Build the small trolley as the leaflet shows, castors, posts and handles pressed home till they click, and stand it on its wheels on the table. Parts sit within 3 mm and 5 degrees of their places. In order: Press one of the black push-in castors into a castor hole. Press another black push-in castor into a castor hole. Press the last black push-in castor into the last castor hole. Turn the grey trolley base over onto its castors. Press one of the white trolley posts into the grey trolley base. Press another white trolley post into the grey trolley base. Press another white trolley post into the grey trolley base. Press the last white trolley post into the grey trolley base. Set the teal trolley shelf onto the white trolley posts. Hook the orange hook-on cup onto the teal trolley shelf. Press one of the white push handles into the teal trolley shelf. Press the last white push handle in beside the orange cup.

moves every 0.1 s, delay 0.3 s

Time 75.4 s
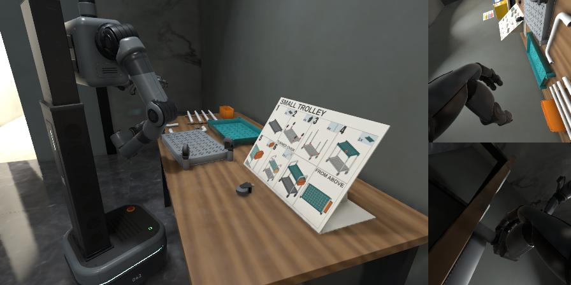C520 R434589540597489524475492597028t514533622i526574624m506579624r486543556e454551459 L424543613586531541451528582061t517492623i527415625m506414625r487460566e287509599

Rt502485501i500502501m500503501r500498506
R499498500t500495500i500499500r500499505
R493485498t500497500i500503500m500503500
R487471496m500502500r500500502
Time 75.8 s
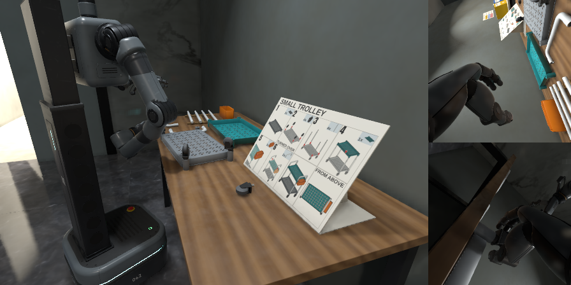C520 R434589540597489524475492597057t517512623i527583625m506588624r487540562e454551459 L424543613586531541451528582061t517492623i527415625m506414625r487460566e287509599

R490464493503502501500m500499500e505496496
R499463490507504502500m500497500r500500501e502496490
R513469488512506503500m500497500e498494478
R525476486515508504500t500501500m500498500e495492472
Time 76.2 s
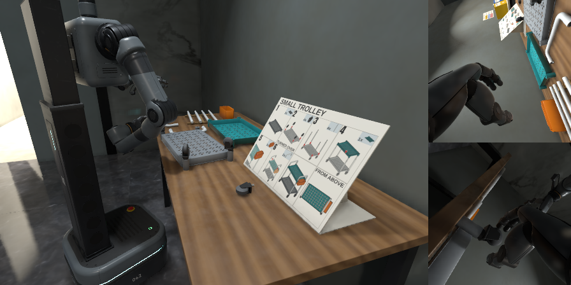C520 R431581539597490524476491597063t517508623i527585625m506590625r487540566e454550457 L424543613586531541451528582061t517492623i527415625m506414625r487460566e287509599

R531480484516509504500e495490471
R532480484517509504500e497490476
R531480485517509504500i500499500m500499500e496491478
R531480486516509504500e493491477
